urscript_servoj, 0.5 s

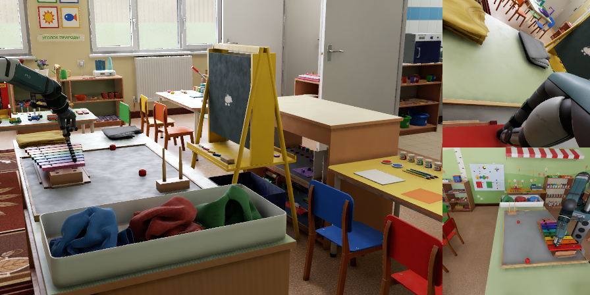R joints -89 51 62 30 0, 67 743 97, -1 1 -100, 2 100 1, 0, tips 14 38 125, 17 49 125, 7 43 73. Torso joints 471. Base. Camera 1122 -930 534, -24 94 -25, 97 25 0
servoj([-1.5524, 0.8838, 1.0748, 0.5289, -0.0002])
rq_move(255)
set_thumb([0.014, 0.038, 0.125])
set_index([0.017, 0.049, 0.125])
set_middle([0.007, 0.043, 0.073])
set_torso([0.471])
set_base([0.000, 0.000, 0.0000])

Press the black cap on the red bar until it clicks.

servoj([-1.5531, 0.9019, 1.0761, 0.5186, 0.0000])
rq_move(254)
set_thumb([0.015, 0.045, 0.124])
set_index([0.017, 0.045, 0.124])
set_middle([0.007, 0.043, 0.072])
set_torso([0.470])
set_base([0.000, 0.000, 0.0003])
